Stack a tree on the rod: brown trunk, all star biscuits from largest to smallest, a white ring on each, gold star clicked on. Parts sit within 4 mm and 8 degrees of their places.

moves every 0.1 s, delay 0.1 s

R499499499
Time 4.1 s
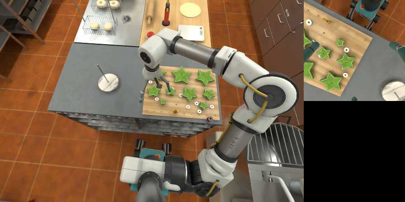C568 R496668336500600500401500514175t500404700i583548700m417548700e569578287

R499497499
R499490498e504497503
R498482498e505492503
R498473498501500500500e505486503
R498468498e504483502
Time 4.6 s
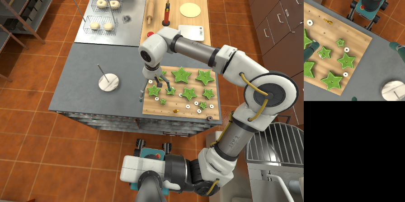C568 R496667338500600500401500514175t500404700i583548700m417548700e571578290

R499468499e504482502
R499471499e503482502
R499474500e502482503
R499474500e502482503
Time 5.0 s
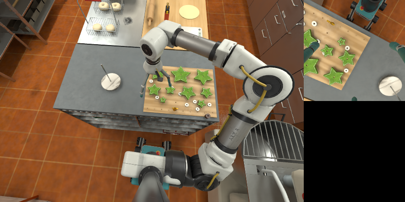C568 R497665344500600501401500514175t500404700i583548700m417548700e572581297

R499475499e502482503
R498475499e502482503
R499476499e503483504
R499475500e503484505
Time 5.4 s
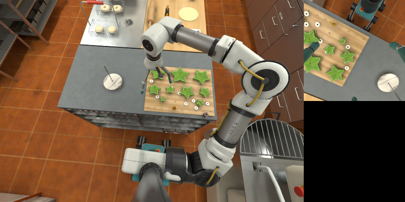C568 R498666348500600500401500514175t500404700i583548700m417548700e573583301

R499479500e504486507
R499485500e504491508
Re504498508
R498497499499500500500
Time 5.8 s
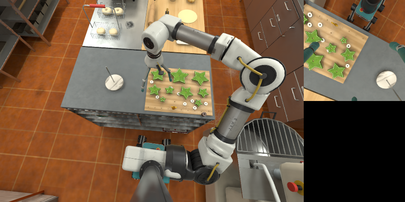C568 R498667352500600500401500514175t500404700i583548700m417548700e575587307

hold
hold
hold
B500501503
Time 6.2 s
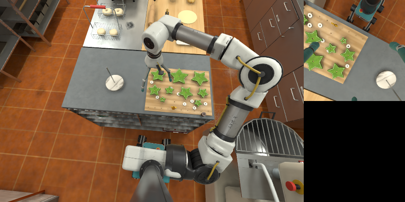C568 R498668352500600499401500514175t500404700i583548700m417548700e575588308

B498504512
B496508525
B494513538
B491518550
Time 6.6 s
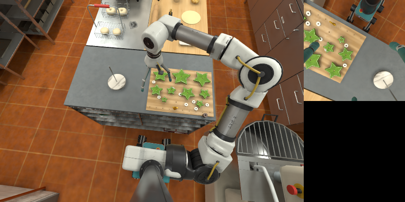C568 R497668352499600500401499514175t500404700i583548700m417548700e570588309

B489521560
B488523567
B488523572
B487524574
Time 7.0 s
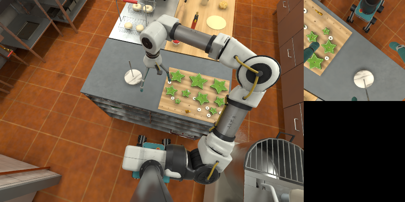C568 R496668352500600499401500514175t500404700i583548700m417548700e572588308

B487523572
B488522568
B489520561
B491517552
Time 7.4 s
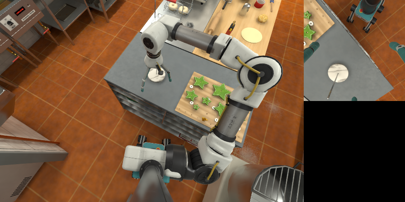C568 R498668352500600500401500514175t500404700i583548700m417548700e573588309

B493513540
B496509527
B498505514
hold
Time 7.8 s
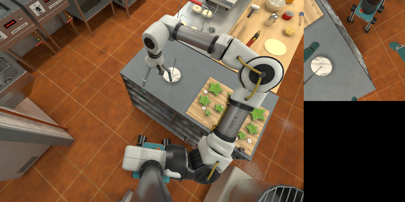C568 R499668352500600500401500514175t500404700i583548700m417548700e577588307

hold
hold
hold
hold
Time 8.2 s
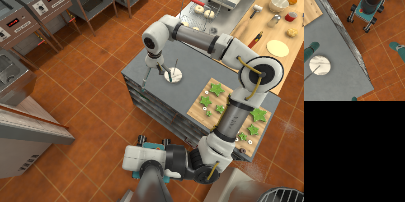C568 R499668352500600500401500514175t500404700i583548700m417548700e576588307

hold
R511504495501497500500t500501500i499500500m501500500
R526510491502493500500t500507500i494497500m506497500
R543516486503489500500t500512500i490494500m510494500
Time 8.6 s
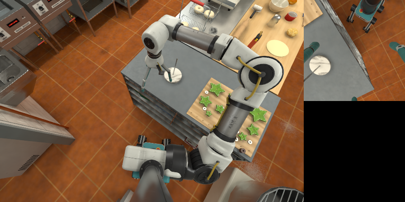C568 R499668352500600500401500513175t500404700i583548700m417548700e577588307

R553519483503487500500t500511500i491494500m509494500
R559521482503486500500t500511500i491494500m509494500
R560522481503486500500t500511500i491495500m510495500
R559523481503486500500t500511500i490495500m509495500
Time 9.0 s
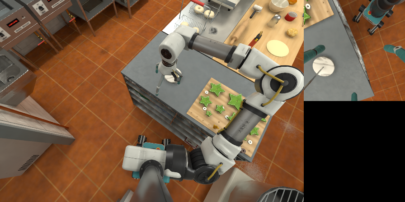C568 R516675347499600503400499499149t500420700i570540700m430540700e594593301

R559523481504485500500t500511500i490495500m509495500e556527463
R558522481504485500500t500511500i491495500m509494500
R558522480503485500500t500511500i491494500m509494500
R558522478503485499500t500511500i490494500m510494500
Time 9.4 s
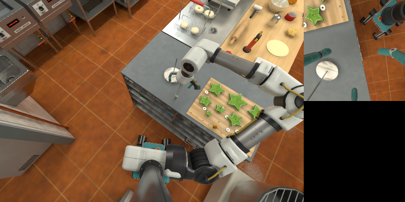C568 R539684341497600508402498479115t500437700i556532700m444532700e618605285

R558523478503485499500t500511500i490494500m510495500
R557523477504485499500t500511500i490494500m510495500e543545442
R557523476504486500500t500512500i490494500m510494500
R557522474503486500500t500512500i490494500m510494500
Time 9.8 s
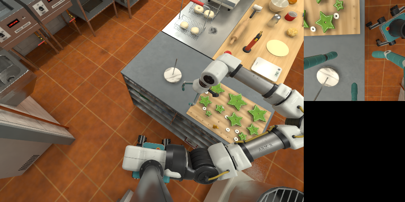C568 R560692334495599512408500461085t500452700i543524700m457525700e633621265

R556523473503485500500t500512500i489494500m510494500
R555523472503485499500t500512500i489494500m511494500
R554523471504485499500t500506500i490495500m510494500
R554523469504485499500t500505500i495497500m505497500
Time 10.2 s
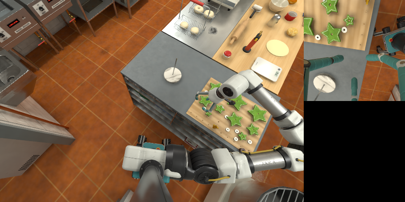C568 R577699326491599515415500447057t500467700i531518700m469518700e640637248

R553523467504485499500t500504499i497498499m503498499
R552523465503485499500t500510498i489494497m511494497e487569435
R550524464503485499500t500499500i499500500m501499500e481562437
R548524462503484500500t500497501e476552439
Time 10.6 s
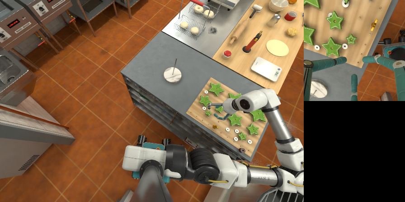C568 R596708316488598518426503433038t500475699i522513699m478513699e639660225

R547524459503485499500e472543441
R546522457503485499500t500499500e470533442
R544522454504485499500i501500500e468522445
R542522453503485499500
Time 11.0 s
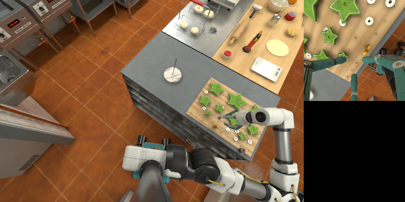C568 R614717301484597520441507419043t500472700i524514700m476514700e627678200

R540522451503485499500e469506450
R539522450503485499500e471502457
R539522449503485500500e473500463
R538522449503486500500e476492466
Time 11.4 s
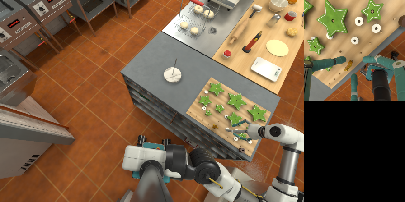C568 R627724286481596521455510411044t500472699i525514700m476514700e619679188

R538521450504486500500e479491472
R538521450504486499500e482494478
R536522452503486499500e487492483
R530523460502488499500e494487489
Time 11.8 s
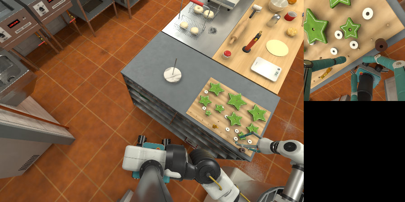C568 R642733267476595522472515405044t500472699i525514700m476514700e610677176

R521523471502491500500e498489494
R512516485e500495498
R504508494e501500501
hold
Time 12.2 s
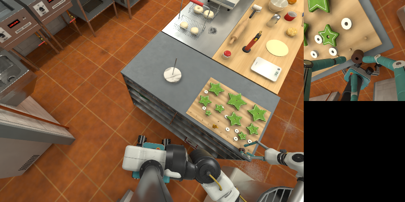C568 R649741257473594522482517403044t500472699i525514700m476514700e609674174

hold
hold
hold
hold
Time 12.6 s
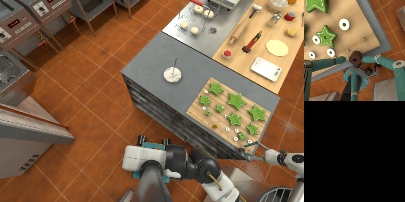C568 R649741257474594521482517403044t500472699i525514700m476514700e608674174

hold
R498497501
hold
hold
R499499501
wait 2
R499499501501504499500
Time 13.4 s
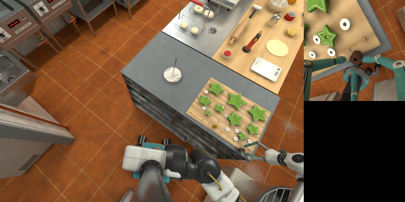C568 R649741257474594521482517403044t500472699i525514700m476514700e608674174

R499500501503508499500
R499501500504511498500
R499502500504513498500
R499507501504512498500e486513493
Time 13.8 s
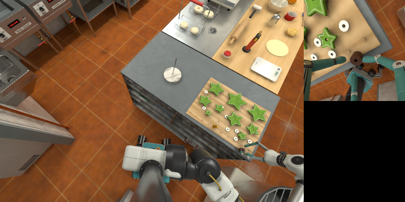C568 R649741258477594527473520406044t500472699i525514700m476514700e604676171

R499512502503510499500e489516497
R499517502e493515500
R499518502e498510502
R499513501
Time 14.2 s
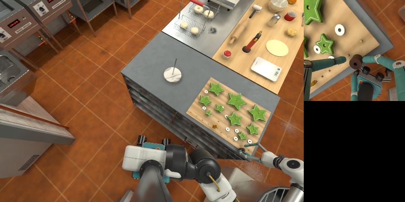C568 R650745258481593532464524410044t500472699i525514700m476514700e601681170

R499507501
hold
Rt500503500i498499500m503499500
R499500501t500505500i497498501m505498500
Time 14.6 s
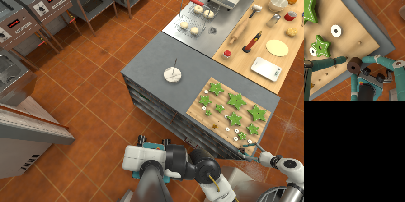C568 R650748258482593532463524410043t500472699i524513699m476514700e601681170

Rt500505500i497499501
Rt500505500i497498501m504497500
Rt500505500i496498500m504497500
Rt500505500i495498500m504497500
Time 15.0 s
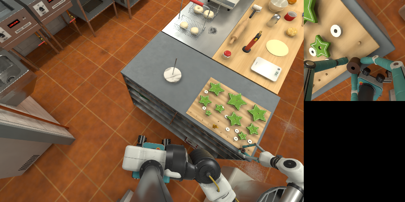C568 R650748258482593532464524410031t500479699i519511700m481511700e601681170

Rt500501499i498499499m502499499
Rt500505498i493496497m508496497
Rt500507498i491495497m510494497
Rm509495497
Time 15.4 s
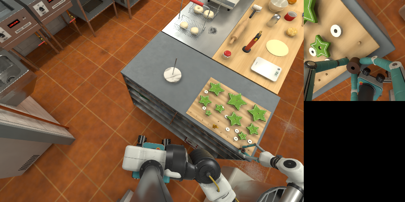C568 R650748258481593532464524410028t500480699i518510699m482510699e601681170

hold
hold
R499485501
R497471503
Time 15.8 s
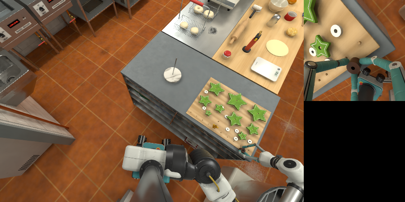C568 R650748258481593532463524410027t500481699i518510699m482510699e601680170

R488461515e508491503
R478460530
R469465543500501500500
R464470550499501500500e522493516
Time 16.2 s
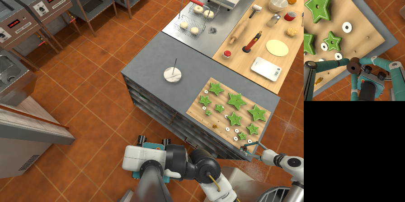C568 R647738263482593532463524410027t500481699i517510699m482510699e603678170

R461473552e526493522
R460474553e529493527
R460474554499500501500e532491530
R460475554e534490535
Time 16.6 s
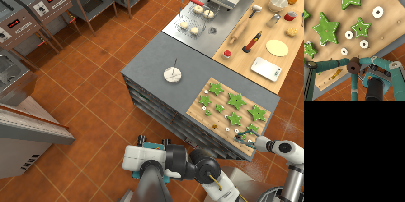C568 R634728280483593531463523410027t500481699i517510699m482510699e611675177

R460475553e534487538
R459475553499501500500i492497498m509494497e535485544
R459474552e534482548
R459474553e533478553
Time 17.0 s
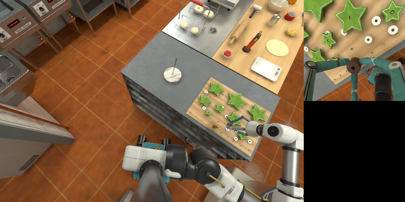C568 R619718300482594530462521410027t500481699i517510699m482510699e627668194

R460474553500500501500e530477556
R460475553
R460475552500501501500
R460475552
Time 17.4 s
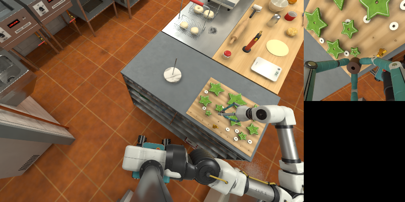C568 R606710318482594529462520410027t500481699i517510699m482510699e637659215

R459474552499501500500
R459474552
R459474552
R459474551
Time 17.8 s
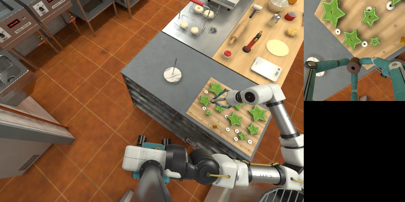C568 R594702334482594528461519410027t500481699i517510699m482510699e640650234

R460474551500501501500e493469562
R460474551
R460474551500501500500
R460475551
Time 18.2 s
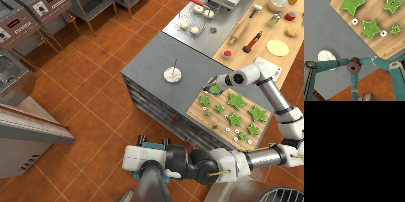C568 R579693355482595527460518410027t500481699i517510699m482510699e637636264

R459474551500500500500
R459474551e472476555
R460475551500501500500e468477553
R460476551500501500500e465479551
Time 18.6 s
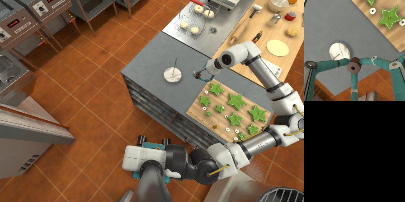C568 R567686370482595526460517410027t500481699i517510699m482510699e630629280

R459480552
R458484553
R458492554
R459499552
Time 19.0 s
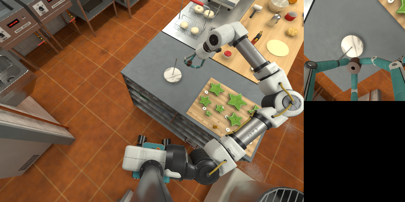C568 R552678391482595525459516410027t500481699i517510699m482510699e612621303

R464505544
R472509534
R483507519
R492503508
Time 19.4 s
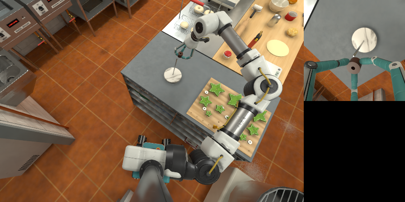C568 R542680405482595525459516410027t500481699i517510699m482510699e603622312

R498500501
hold
hold
hold
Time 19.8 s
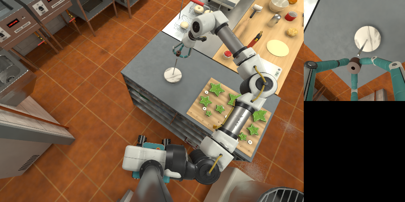C568 R540681407482595526459517410027t500481699i517510699m482510699e601623314

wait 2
R498498497
hold
R498498497
hold
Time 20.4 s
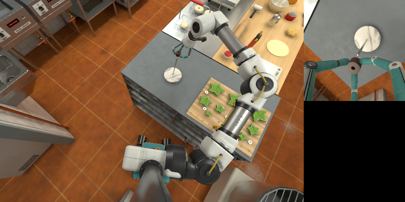C568 R540681407482595526459517410027t500481699i517510699m482510699e601623313

hold
R499507501499500499500
R500514502498500499500
R500520504498500498500
R500519504498500498500
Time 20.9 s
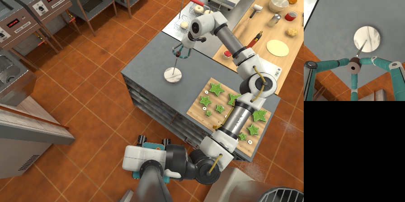C568 R540684407483595525459516410027t500481699i517510699m482510699e600624315

R499517502
R499514500
R499512499
R499512499
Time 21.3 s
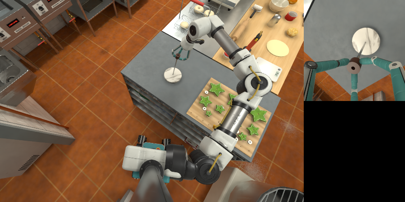C568 R541690408485596523459515410027t500481699i517510699m482510699e600627316

R499516499e502505500
R499521499e503508500
R499523499
R499523499
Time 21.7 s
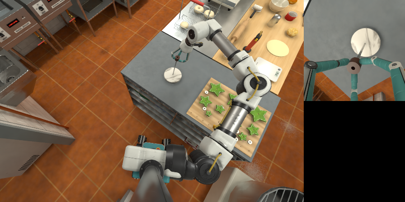C568 R541697408485596523459515410027t500481699i517510699m482510699e600629316

R499515499
hold
hold
hold
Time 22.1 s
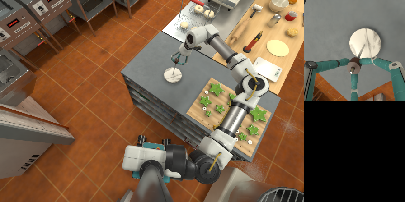C568 R541702408484596523459515410027t500481699i517510699m482510699e601631316

R499512499
R499526499501500501500
R500543498
R500552499501500502500
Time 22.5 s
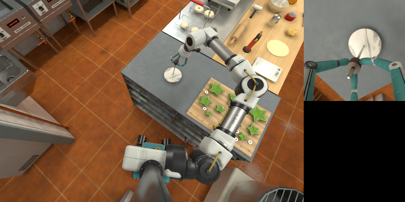C568 R541708408484596524459516410027t500481699i517510699m482510699e601632317

R500558499
R500560499
R499560499
R499557499t499505499i494496498
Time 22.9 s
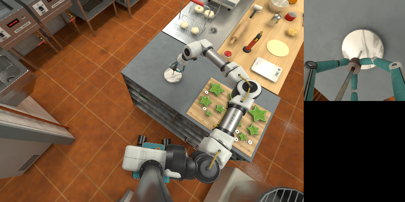C568 R541728408483596524459515410027t500481699i517510699m482510699e602642317

R499546499
R499533498t500504499i495497499m507496498e498515501
R499517498t500501499i498499499m502498499
Rt500499500i500501500m499500500
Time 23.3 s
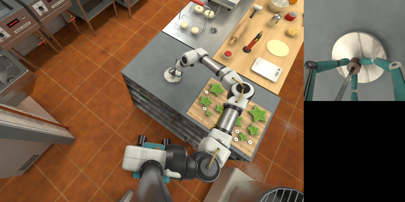C568 R541744408483595524459515410028t500481699i517510699m481510700e601651319

R499501499t500499500i501501500m499501500
Rt500498500i502501500m499501500
R499499499t500498500i502501500m499501500
Ri502501500m499501500
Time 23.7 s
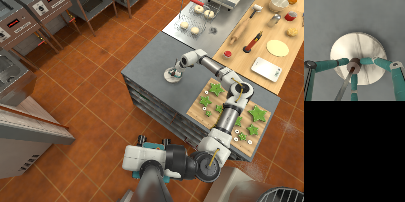C568 R541745408483595524459515410032t500479699i519511699m480512700e601651319

Rt500499500
Rt500499500
Rt500499500i501500500
Rt500499500
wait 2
R500487498t500496500i504502500m497502500
